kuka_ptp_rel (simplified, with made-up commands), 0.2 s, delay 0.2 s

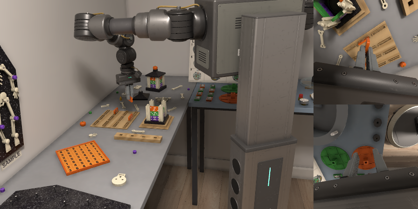R joints 102 48 -118 114 -69 0 81, 463 -340 189, 0 0 -100, -95 30 0, 34. L joints 91 61 -113 116 -70 -9 -24, 415 409 141, 0 0 -100, -23 97 0, 5. Torso joints 830. Base. Camera -998 623 655, 90 -22 -37, -26 -96 -5

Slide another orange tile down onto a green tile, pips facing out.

R: PTP_REL {A1 -0.64, A2 -0.11, A3 -0.15, A4 -0.30, A5 0.44, A6 -0.52, A7 -0.21}
L: PTP_REL {A1 0.35, A2 -7.71, A3 -2.34, A4 2.43, A5 1.26, A6 -1.69, A7 25.18}
L: GRIP(0.2)
SET_torso({t1 5.0})
